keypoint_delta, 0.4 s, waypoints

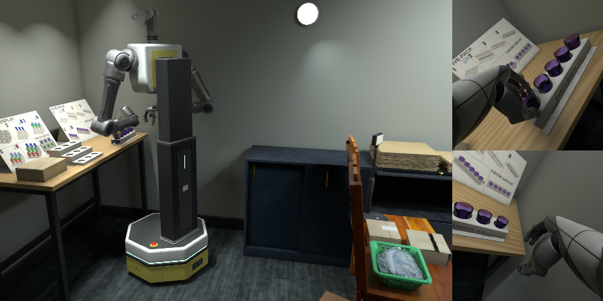R -581 555 2659, -17 98 12, -78 -21 58, 53, tips 13 16 134, 26 85 135, 7 85 135, -11 44 71. L -760 606 2424, -15 98 11, 78 18 -60, 34, tips 15 -27 133, 27 -78 135, 6 -77 135, -11 -47 60. Base. Camera 665, 0 28 96, 100 -1 0

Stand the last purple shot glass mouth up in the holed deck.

R500500500504501497497499503t500501499i500500500r500500500 L502500498505501496498499502t499505500i499497500m500498500r500501500 B500500500
